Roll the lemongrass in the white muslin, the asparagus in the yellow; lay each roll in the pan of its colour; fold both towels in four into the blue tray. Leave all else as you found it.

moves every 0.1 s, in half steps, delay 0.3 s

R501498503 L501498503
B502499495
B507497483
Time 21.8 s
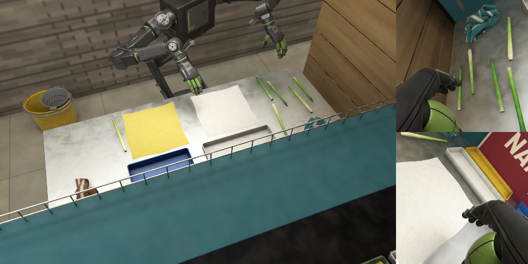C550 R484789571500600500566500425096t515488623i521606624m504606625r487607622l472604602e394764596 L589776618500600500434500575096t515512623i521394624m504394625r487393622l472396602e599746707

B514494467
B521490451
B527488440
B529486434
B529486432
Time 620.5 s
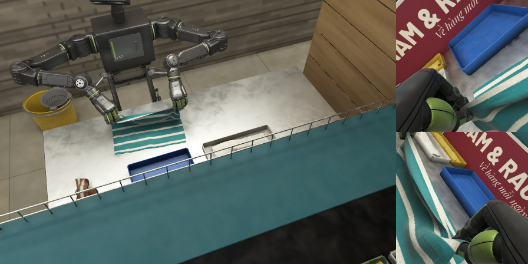C550 R391796520516598487576479439000t515541625i521550626m505549625r488547622l472549610e289748555 L463795535503599486479514597000t516459625i522449626m503452624r488453622l472451609e518754614

R509540462503498504500 L511540458510502503500
R509540462503498504500 L510540460508502502500
R509540462501498503500 L510540460508500502500
R507538465501498503500 L509538462508500502500
R505532469501498503500 L506532467508500502500
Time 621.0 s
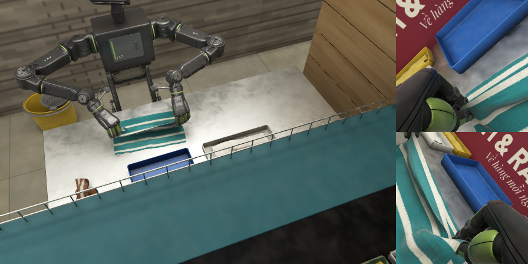C550 R394808507513599490579484440000t515541625i521550626m505549625r488547622l472549610e296752549 L466809522501600496480504598000t516459625i522448626m503452624r488453622l472451609e513758605

R504526475501498503500 L507524474
R505518482 L505518482504500502500
R502508492 L503510490
hold
hold
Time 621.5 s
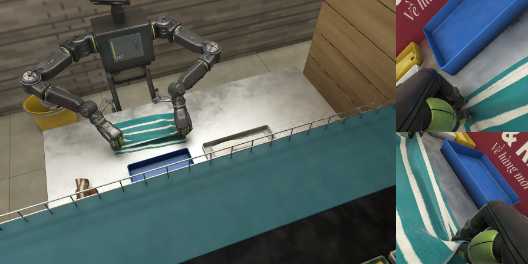C550 R395817499511599492580486442000t515541625i521550626m505549625r488547622l472549610e302754545 L467817513500600503480497598000t516459625i522448626m503452624r488453622l472451609e508762599

hold
R502500492502500501500 L505498494
R502502483 L509498487
R500500487500502500500 L506498488
hold
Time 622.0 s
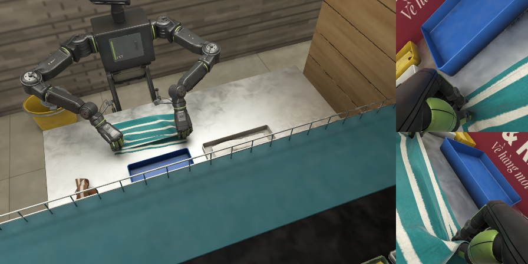C550 R395818498511599492580487442000t515541625i521550626m505549625r488547622l472549610e303755545 L468818512499600503480497598000t516459625i522448626m503452624r488453622l472451609e508762598

hold
hold
hold
Rt504527487i498484493m499494496r500503500l500502500 Lt502473487i497517492m501503498r499498500l500498501
Rt502510495i499497498m499505499r499511501l499508500 Lt500490495i498504497m501493500r499490501l499492501
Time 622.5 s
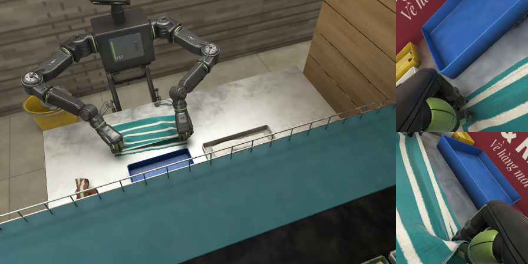C550 R395818496511599492580486441000t515541625i521550626m505549625r488547622l472549610e303755545 L468818510499600503480497598000t516459625i522448626m503452624r488453622l472451609e507762597

Rt500491499i500511500m499514500r500514500l500515500 Lt499509499i499489500m500485501r500486500l500484501
Rt500485500i499515500m500517501r500515500l500517500 Lt499516500i500486500m501488501r500485499l500482500
Rt501483501i500517500m500514501r500510499 Lt500518501i500486499m500486501r501490499l501489499
Rt500491501i500508500m500506500r500506500 Lt500509501i500493500m500493501r500494500l501495499
Rt500498500i500501499r500503500 Li500499499
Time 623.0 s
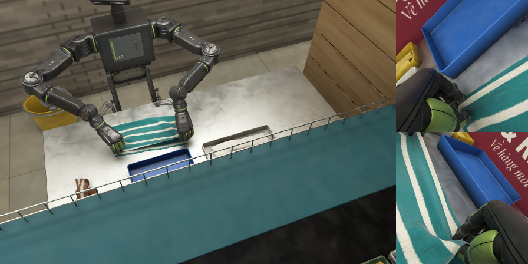C550 R395818496511599492580487441004t515538623i521557626m504558625r487559622l472561610e303755545 L469818510499600503480497598004t515461623i521442626m504442624r487441622l471439610e507762598

Li500501500
Ri500499500 Lt500499500
hold
hold
L501498503
R501498503
R503498504
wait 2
R499498502l500501500 Lr500499500l500499500
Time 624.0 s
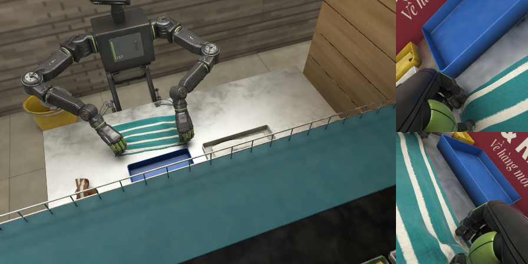C550 R395818496511599492580487441026t515527624i521567626m504567625r487567622l472569610e303755545 L469818510499600503480497598026t515473624i521433625m504433626r487433622l472431609e507762598

R492496498500502500500 L502498496
R480496494500504500500t500499500i500501500m500501500r500501500l500502500 L506496489498500499500t500501500i500499500m500499500r500498500l500498500
R469496491500506500500 L510496480r500499500
R464494488500510500500t500496500i500504500m500504500r500504500l500504500 L512494477496500498500t500503500i500497500m500497500r500497500l500497500
R463484490498510499500 L514484478494500499500
R466474491498508499500t500494500i500505500m500505500r500506500l500505500 L516474481492500498500t500504500i500496500m500497500r500497500l500497500
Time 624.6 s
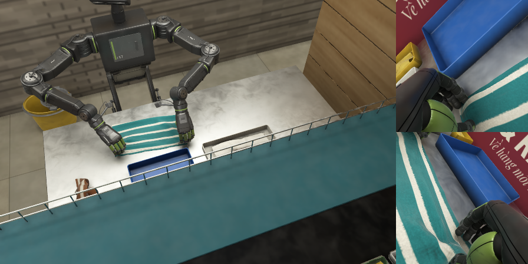C550 R394818495511599492579487440026t515527624i521567626m504567625r487568622l472570610e302755545 L469818509500600503480497598026t515473625i521433625m504433626r487432622l472430609e507762597

R472466497500506500500i500504500m500504500 L518466491492500498500
R483464502t500495500i500505500m500505500r500505500l500505500 L514464503492500498500t500504500i500497500m500497500r500497500l500497500
R489462503499502502500t500495500i500505500m500505500r500504500l500504500e492480507 L511464508494500499500
R491464504t500495500i500505500m500505500r500505500l500505500 L511466508494500499500t500503500i500498500m500497500r500497500l500497500
R490464506500502500500t500495500i500505500m500505500r500505500l500505499 L512468511494500499500i500498500
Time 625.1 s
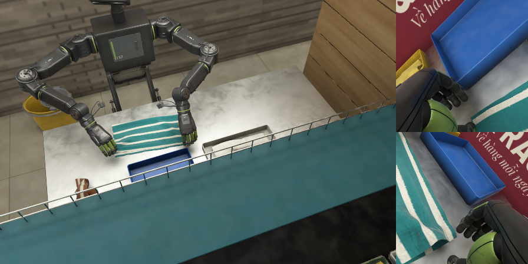C550 R384813492511599491574486434038t515520624i521573626m504573625r487574622l472576610e296753549 L473813503501600498480502598034t515478625i521428625m504429626r487428622l472426609e506760596

R493468510502502501500t500495500i500505500m500504500r500505500l500505499 L513474514496500500500t500502500i500498500m500498500r500498500l500498500
R495472513t500494500i500505500m500505500r500505500l500505500 L514478516496500500500
R496476516501498503500i500504500m500504500r500504500l500504500 L515480519t500502500i500498500m500498500r500498500l500498500
R497478519t500494500i500505500m500506500r500506500l501502500 L521480529496500500500
R499478520503498504500i500505500l500504499 L529480540496500500500t500503500i500498500m500498500r500498500l500497500
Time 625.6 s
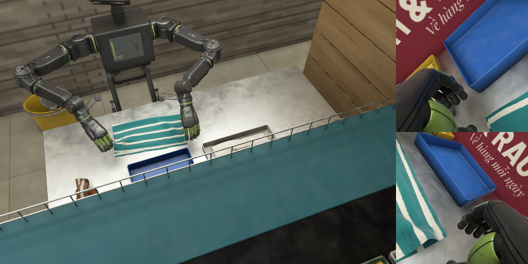C550 R381804493510599491573487433053t515513624i521581626m504581625r487582622l472584609e293749552 L476805505502600492480508598042t515481624i521425625m504425626r487424622l472422609e510757600

R501480521t501494500i500506500m500506500r500506500l500506499 L540476553494500499500i500498500l500498500
R501480521504498502500t501495500i500505500m500505500r500505500l500505499 L546472563494500499500t500503500i500497500m500497500r500497500l500498500
R500480518t500494500i500505500m500505500r500505500l500504498 L545474562494500499500
R501482516501498503500t500495500i500505500m500505500r500505500l500504498 L539476554496500498500l500498500
R500488513501498503500t500496500 L532480542496500498500
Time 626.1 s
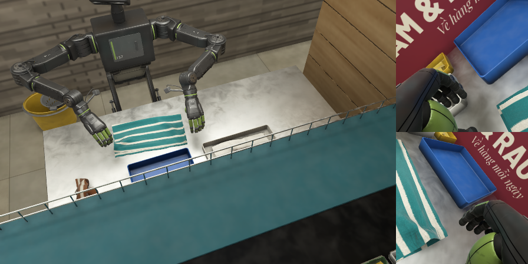C550 R381799498508599493574489434069t515505624i521589626m504589625r487590622l472592608e292748553 L483800514503599488480513597047t515484624i521422625m504422626r487422622l472419609e517756611

R500490509l500501500 L523484530
R499494506l500499501 L511490517
Rl500499500 L503496508500500500500
R499498502
Rl500501500 L499498502
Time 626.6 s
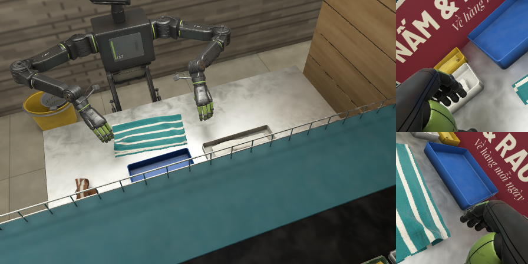C550 R381795501506600494575491434083t515498624i521596626m504596625r487596622l472597606e291746554 L493794526504599483480517596051t514486624i521420625m504420626r487420622l472417609e523755626

R503498504t500499500i500501500m500501500r500501500l500502499
R516502508502496501500l500501500
R531510514502492501500t500498500i500502500m500503500r500503500l500502499
R549516519501488503500
R562518523503484504500t500497500i500503500m500504500r501504500l500502499
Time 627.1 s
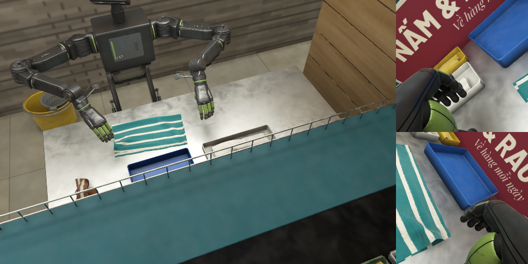C550 R381795502507600494575491434084t515497624i521596626m504596625r487597622l472597606e291746554 L494794527504599483480517597051t514486624i521420625m504420626r487420622l472417609e523754627

R574522527503482504500l499504498e556494462
R581524531503482504500t500496500i500504500m501504500r500504500l499505497e563494461
R580524533503480504500e567502463
R580526533503480504500t500496499i500503499m500504500r500504500l499505497e572504465
R580526533501480503500
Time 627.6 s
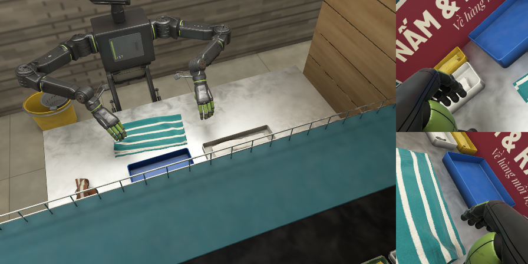C550 R395800507504600497583495444092t515493624i521600626m503601625r488601622l473599605e301746547 L494794527504599483480517597051t514486624i521420625m504420626r487420622l472417609e523754627

R578526532501482503500i500504499m500503500
R569532527502486501500
R556536522502490501500
R538538518
R526532511
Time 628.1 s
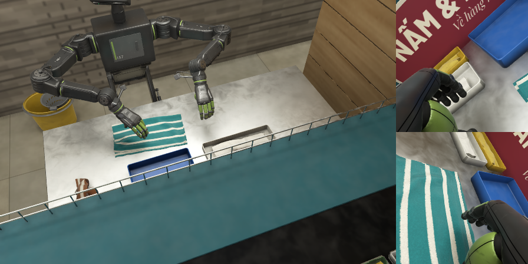C550 R417807515501600500591499460096t515489623i521603625m504606626r488606622l472601604e320747538 L494794527504599483480517597051t514486624i521420625m504420626r487420622l472417609e523755627

R518526509
R512520506
R504510505
R501502503
hold
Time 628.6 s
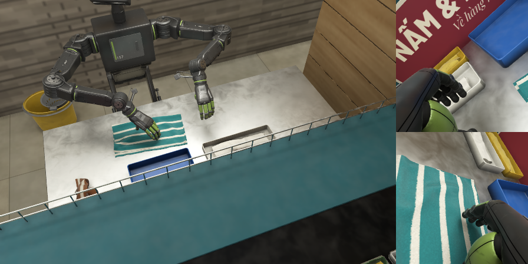C550 R428817519500600501593500464096t515488623i521606624m504607626r488606622l472601604e331752535 L494794527504599483480517597051t514486624i521420625m504420626r487420622l472417609e523755627

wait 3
R496498500
hold
R496498500
hold
hold
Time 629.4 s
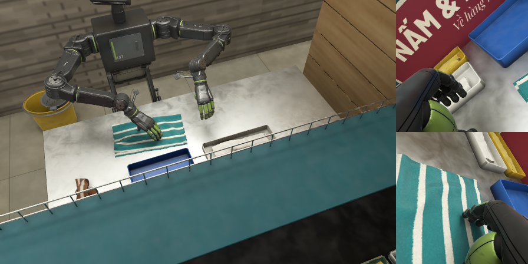C550 R429819519500600500593500464096t515488623i521606624m504607626r488606622l472601604e332753535 L494794527504599483480517597051t514486624i521420625m504420626r487420622l472417609e523755627

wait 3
R499502502
R499504502
R497504501
R497502501
R497502501
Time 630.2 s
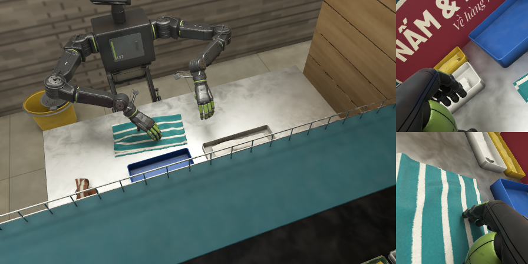C550 R429819519500600500593500464096t515488623i521606624m504607626r488606622l472601604e332753535 L494794527504599483480517597051t514486624i521420625m504420626r487420622l472417609e523755627

R499502502
R498504504
R496504503
hold
Rm500499500
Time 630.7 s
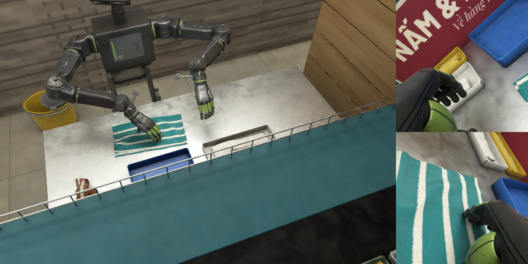C550 R429820519500600500593500464096t515488623i521606624m504607625r488606622l472601604e332753535 L494794527504599483480517597051t514486624i521420625m504420626r487420622l472417609e523755627

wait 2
Rt500499500
R496502503500500500500
hold
R496504503500500500500
R497504501500500500500
hold
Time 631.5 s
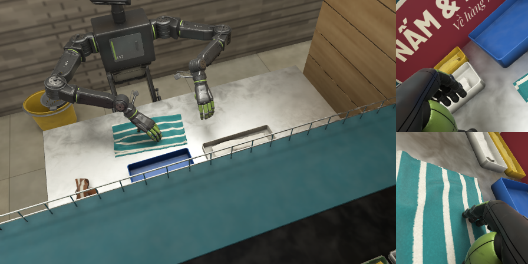C550 R429820519501600500593499464096t515487623i521606624m504607625r488606622l472601604e331754535 L494794527504599483480517597051t514486624i521420625m504420626r487420622l472417609e523755627

Rm499499501
R496502503
Rt501501500
Rm500498501
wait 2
R496504503502502501500m500498500
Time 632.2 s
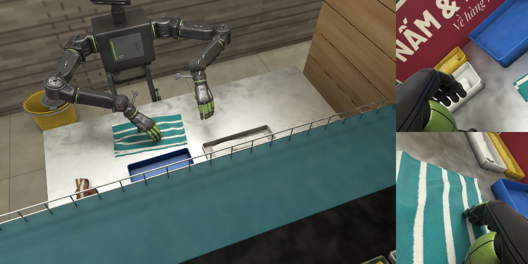C550 R429820519502600499593498464096t515487623i521606624m504607625r488606622l472601604e331754535 L494794527504599483480517596051t514486624i521420625m504420626r487420622l472417609e523755627

R495504504502506501500
R495502509502512501500
R494502512501518503500
R493502514501522503500t500500501
R493504517499524502500
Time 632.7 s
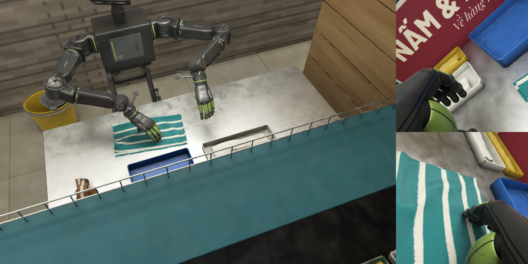C550 R429820519502600500592498460096t515488623i521606624m504607625r488606622l472601604e331754535 L494794527504599483480517597051t514486624i521420625m504420626r487420622l472417609e523755627

R493504519500526500500
R493502519502528501500t500501500
R493504517502528501500
R494504515501526503500t501501500
R495504513501528503500m500497501
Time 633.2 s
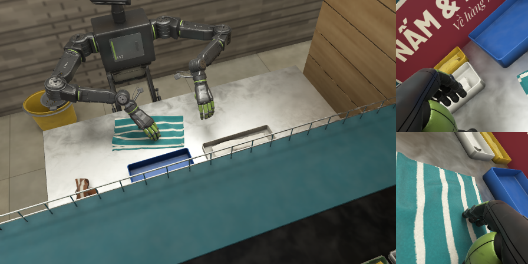C550 R428821523502600499582498443096t514487623i521606624m504607625r488606622l472601604e331755535 L494794527504599483480517597051t514486624i521420625m504420626r487420622l472417609e523755627

R494504511502528501500l500503498
R494504508502528501500t501500500
R494504508502528501500 L497498501
R495504509502528501500t502501500
R495504509501528503500t502502500
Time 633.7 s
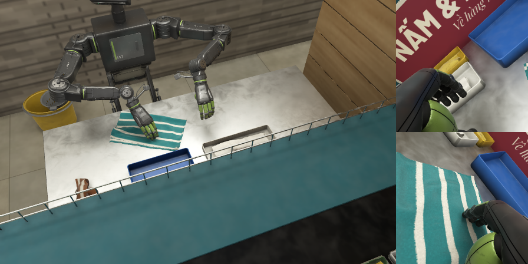C550 R427821526502600498565498424096t515488623i521606624m504607625r488606622l473601604e335757534 L494794527504599483480517596051t514486624i521420625m504420626r487420622l472417609e523755627

R495504509501528503500t502504500
R495504509502528501500m499497501
R495504509502528501500t501502501
R496504507502528501500
R497504505502528501500t500500501
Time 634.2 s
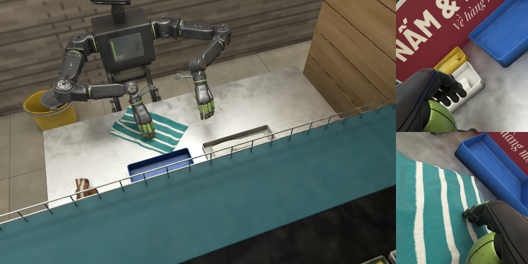C550 R427821527501600498544497410096t516491623i521606624m504607625r488606622l473601604e340759534 L494794527504599483480517597051t514486624i521420625m504420626r487420622l472417609e523755627

R496504503502528501500m499497501
R497504501502528501500t501501500
R500504500502526501500
R500504500502526501500
R498504499502528501500
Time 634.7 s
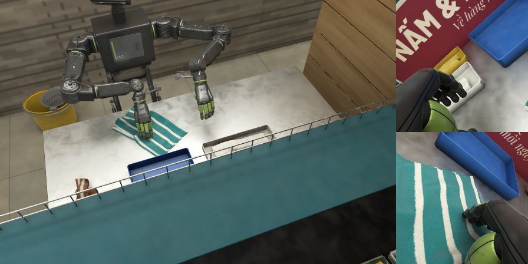C550 R427820528501600497521497402096t515491623i521606624m504605626r488606622l473601604e347760534 L494794527504599483480517596051t514486624i521420625m504420626r487420622l472417609e523755627

R497502501502530501500m500499500
R498504499502528501500
R500504500502528501500
R500502500502526501500
R498502499502522501500m500500501
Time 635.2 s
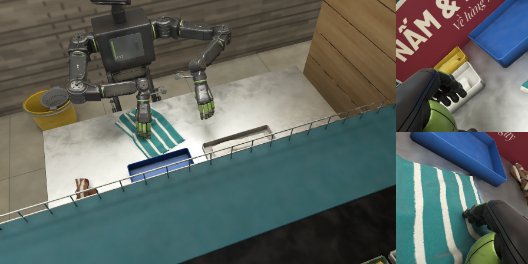C550 R428820527500600497496497400096t516492623i521606624m504605626r488606622l473601604e354761535 L494794527504599483480517596051t514486624i521420625m504420626r487420622l472417609e523755627

R497502501502518501500
R496504503502512501500
R497504501503506499500
Rm499499500
hold
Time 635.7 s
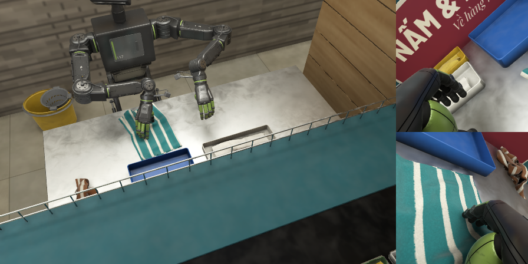C550 R428820527499600498476497403096t516492623i521606624m505606626r488606622l473601604e360763536 L494794527504599483480517596051t514486624i521420625m504420626r487420622l472417609e523755627

Rt499500500
Rm499499500
hold
hold
hold
hold
Rt501500500
hold
Rm499499501
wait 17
Rm500498500
hold
hold
R496502503
hold
R496500503t500502500i500499500m500497501r500499500l499501500 L495498502
R495492502500498500500m500496501 L487502502
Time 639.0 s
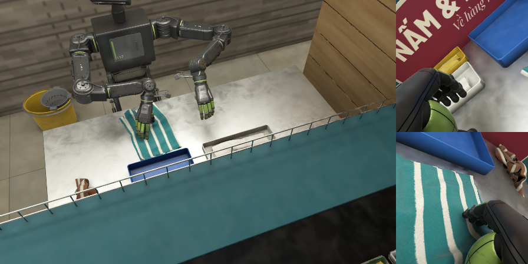C550 R428820527499600498476498403096t516492623i521606624m504606625r488606622l473603603e360763536 L494794527504599483480517597051t514486624i521420625m504420626r487420622l472417609e523755627

R490482502500494500500t499504501i500497501m500493501r500496500l500498501 L477506506502502501500
R489472499501490498500t499500501m500496500l500498501 L466512509504504502500
R488468498501486498500t499500501i500495501m500497500r500496499l500497502e480466494 L452516511504506500500
R486474497501482498500 L430524513506508501500e492500473
R486482497501478498500t500503501m500501500r500496500l500497502 L423524514506508501500
R484492496500474500500t500512502i500497501m500498500 L435518511506506501500
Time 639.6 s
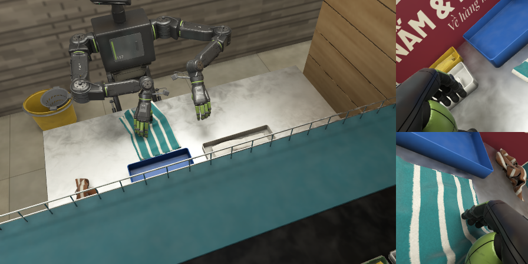C550 R427817527500600498481498402093t515494624i521602625m504600626r488602622l472602604e358761535 L489796528503599485482515597051t514486624i521420625m504420626r487420622l472417609e523755626

R482496495500470500500t500505500i500495500m500496500r500495500l500496502 L450516510506506501500l500501500
R482496495500468500500i500496500 L461512509
R480498494500466500500t500499499m500496500r500495500l500496502 L465510507502504501500
R480498494501466498500t500502500i500497500m500496500 L468508506503504499500
R480498494501466498500t500503500m500496500r500495500l500496502 L468508506504504500500t501499500i500501500m500501500r500501500
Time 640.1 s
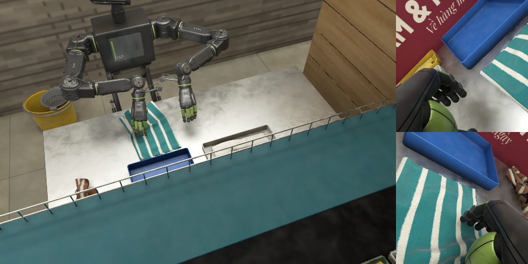C550 R423814525500600499504499400080t515501625i521595626m504597626r488596622l472596606e349755534 L472802531501600490488510599052t514486624i521420625m504420626r487420622l472418609e520756619

R480498494500466500500t500503500i500497500m500496500 L465508507
R480496494498466499500t500503500i500497500m500495500r500495500l500495501 L467508507502504501500
R482496495499466497500t500503500m500495500 L467508507503504499500
R482498495501466498500t500503500i500492500m500495500r500495500l500497500 L469510507504504500500
R480498494500466500500t500503500i500497500m500495500r500496500l500500499 L468510506
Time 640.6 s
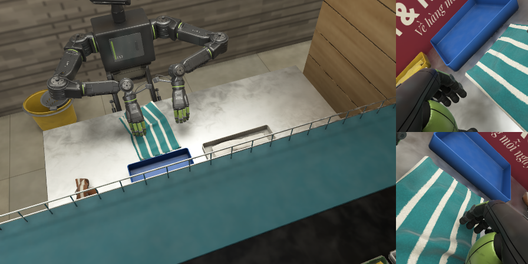C550 R418814523500600499536499407073t515503625i521591626m504591626r488589621l472590609e335754534 L464805533500600493491507599050t515486624i521421625m504421626r487420622l472418609e518757614

R481496493500466500500t500508500i500497500m500495500r500495500l499502499 L467510507502504501500
R482498495501466498500t500503500i500497500m500495500r500496500l499503498 L461512509503506499500
R484500496501470498500t500503500m500496500r500496500l499504498 L460518508504504500500l500501500
R488504496500480500500t500503500i500496500l499508498 L461524506504502500500
R492506498500490500500i500496500 L466528505
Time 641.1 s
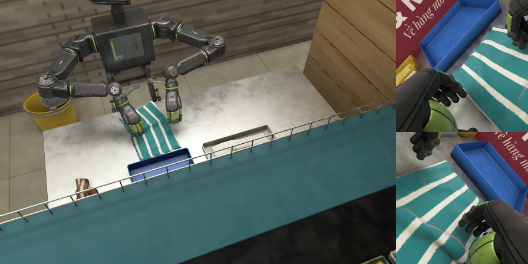C550 R414813521501600499564499423059t515510625i521585626m504582626r488582622l474582611e322753537 L455808534500600496495504600050t515486624i521421625m504421626r487420622l472418609e516759609

R497506501500496500500i500499499m500498499 L475526505500502500500
R499506502t501510499i500495499m500496499 L487518504
Rt500502500i500498500m500499500l500493500 L494508503
Ri500500501m500501500l500491500
Ri500501500
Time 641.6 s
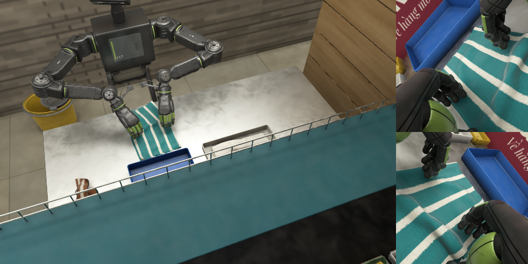C550 R412815520501600500573499432050t515514625i521580625m504578625r488579622l473590609e317753538 L446815535500600498497502600050t515486624i521421625m504421626r487420622l472419609e511762603

Rt500498500
hold
hold
R501498503
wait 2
R506512501498498499500 L503512508
R510524498 L504522513
R510520498 L502516513
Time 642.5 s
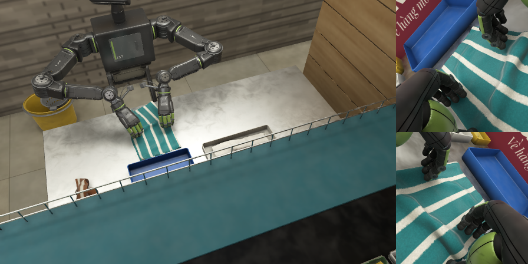C550 R412815521501600500573499432049t515515625i521578625m504578625r488579622l473581609e317754538 L446816536500600498497502600050t515486624i521421625m504421626r487420622l472419609e511763603

L499504506
R499498502
hold
L499498502
hold
